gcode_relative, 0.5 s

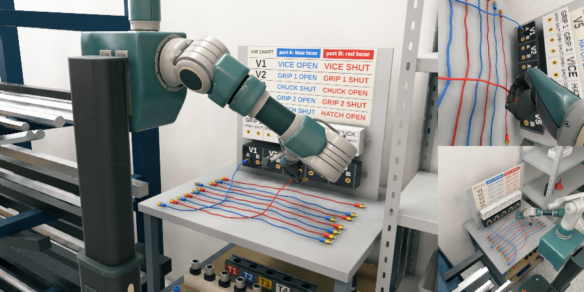R 572 -167 87, 39 -28 -88, 60 80 0, 0, tips 18 39 107, 19 51 108, 7 45 62, -10 43 56, -22 42 51. Base. Camera -651 -737 562, 78 57 -26, 59 -81 0

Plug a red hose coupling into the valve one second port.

G91 G1 X33.2 Y102.2 Z0.5 A-0.6 B-0.5 C19.6 S0.4
